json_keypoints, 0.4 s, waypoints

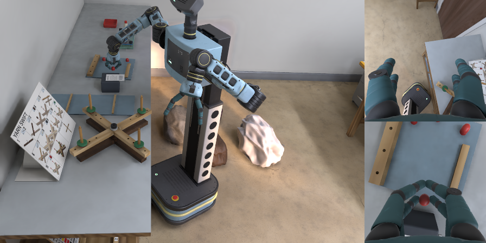R 218 -577 88, -12 -40 -91, -96 29 0, 0, tips 19 -6 131, 19 7 131, -19 16 131, -19 -20 131. L 401 469 436, 42 24 -88, 73 -67 16, 112, tips 19 66 131, 19 -66 131, -19 -66 131, -19 66 131. Base. Camera 1019 1271 1196, -48 -63 -61, -83 56 7
{"right": {"points": [232.6, -529.3, 196.9, 228.0, -580.1, 87.8, 208.9, -574.3, 87.7], "thumb": [18.8, -5.8, 130.8], "index": [18.6, 7.0, 130.9], "middle": [-18.6, 15.7, 131.1], "ring": [-18.6, -19.8, 131.1]}, "left": {"points": [351.3, 440.3, 541.2, 449.2, 425.6, 446.7, 353.3, 513.2, 425.4], "thumb": [18.6, 66.1, 131.0], "index": [18.6, -66.1, 131.1], "middle": [-18.6, -66.1, 131.1], "ring": [-18.6, 66.1, 131.0]}, "base": [0.0, 0.0, 0.000]}

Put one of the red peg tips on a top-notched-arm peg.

{"right": {"points": [296.7, -406.8, 260.8, 308.8, -457.1, 152.1, 288.8, -458.0, 152.1], "thumb": [18.8, -3.4, 129.6], "index": [18.6, 2.6, 128.8], "middle": [-18.6, 10.5, 129.5], "ring": [-18.6, -14.5, 129.6]}, "left": {"points": [351.7, 440.9, 541.3, 449.5, 426.0, 446.7, 353.6, 513.6, 425.3]}, "base": [0.1, -0.1, 0.000]}
